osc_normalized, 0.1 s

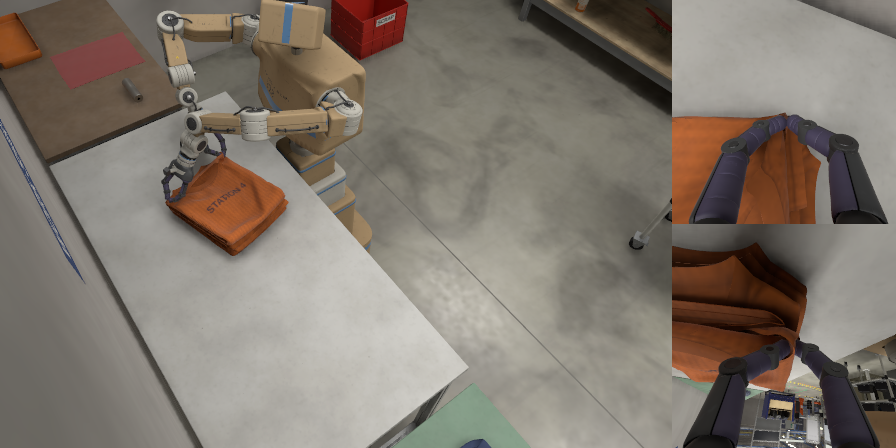R 353 -42 97, -10 55 -83, -95 -30 -8, 0, tips 0 -1 144, 0 10 149. L 590 35 97, 58 4 -81, 29 -94 16, 0, tips 0 11 146, 0 -4 146. Base. Camera 849 1259 1558, -37 -45 -82, -80 60 3

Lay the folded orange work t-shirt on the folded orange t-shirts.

[0.000, 0.000, 0.000, 0.000, 0.000, 0.000, 1.00, 0.000, 0.000, 0.000, 0.000, 0.000, 0.000, 0.009, -0.019, 0.004, -0.029, -0.004, 0.001, 1.00, 0.000, 0.000, 0.000, 0.000, -0.004, 0.010, 0.000, 0.000, 0.000]
